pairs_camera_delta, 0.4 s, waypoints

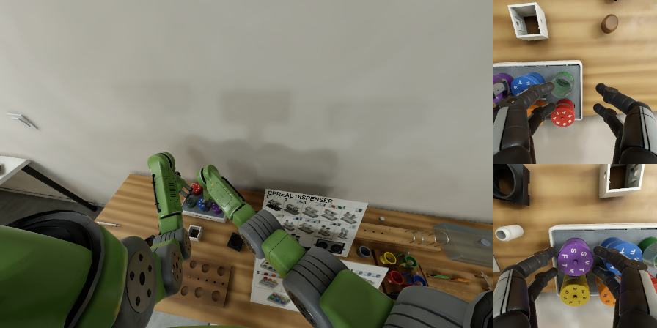R -149 209 840, 0 64 77, -98 -15 12, 56, tips 18 -36 147, 18 36 147, -18 36 147, -18 -36 146. L -328 156 829, 0 64 77, -97 -20 16, 62, tips 18 39 146, 18 -39 146, -18 -39 146, -18 39 146. Base. Camera 881, 0 -64 -77

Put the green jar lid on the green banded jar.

R: position x=+22 y=-25 z=-47 rotation rx=+0.0 ry=+3.5 rz=+4.2 grip=-1 thumb thumb_x=+0 thumb_y=+0 thumb_z=+0 index index_x=+0 index_y=+0 index_z=+0 middle middle_x=+0 middle_y=+0 middle_z=+0 ring ring_x=+0 ring_y=+0 ring_z=+0 | L: position x=+1 y=-1 z=+0 grip=+1 thumb thumb_x=+0 thumb_y=+0 thumb_z=+0 index index_x=+0 index_y=+0 index_z=+0 middle middle_x=+0 middle_y=+0 middle_z=+0 ring ring_x=+0 ring_y=+0 ring_z=+0 | base forward=+0 left=+0 turn_left=+0.0
